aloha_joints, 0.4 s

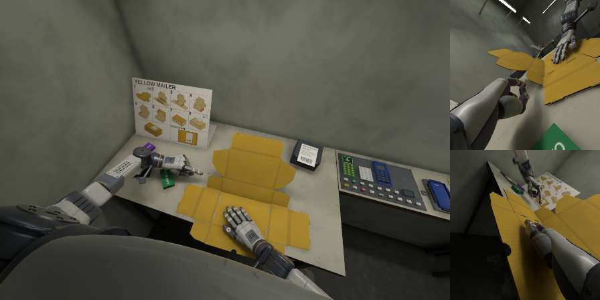R joints -2 30 -62 102 -12 -23 28, 297 23 821, 19 23 -95, 59 75 30, 28, tips 55 104 74, 26 142 99, 4 153 103, -17 142 99, -40 123 85. L joints 10 41 -20 60 122 -73 -110, 459 302 879, 16 -52 -84, -24 81 -54, 0, tips 32 -78 95, 29 -110 122, 5 -40 64, -10 -38 58, -22 -38 54. Torso joints 882. Head 18 52. Camera 119 24 1587, 59 19 -79, 31 -95 0
[0.181, 0.716, -0.341, 1.052, 2.129, -1.275, -1.922, 0.00, 0.032, -0.078, 0.095, 0.029, -0.110, 0.122, 0.005, -0.040, 0.064, -0.010, -0.038, 0.058, -0.022, -0.038, 0.054, -0.039, 0.517, -1.086, 1.784, -0.208, -0.394, 0.494, 0.30, 0.055, 0.104, 0.074, 0.026, 0.142, 0.099, 0.004, 0.153, 0.103, -0.017, 0.142, 0.099, -0.040, 0.123, 0.085, 0.882, 0.315, 0.909]

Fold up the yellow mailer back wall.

[0.082, 0.846, -0.354, 1.235, 2.061, -1.295, -1.879, 0.00, 0.032, -0.078, 0.095, 0.029, -0.110, 0.122, 0.005, -0.040, 0.064, -0.010, -0.038, 0.058, -0.022, -0.038, 0.054, 0.029, 0.552, -1.144, 1.854, -0.109, -0.506, 0.464, 0.23, 0.055, 0.104, 0.074, 0.027, 0.142, 0.098, 0.005, 0.141, 0.114, -0.017, 0.140, 0.102, -0.040, 0.124, 0.084, 0.882, 0.316, 0.908]
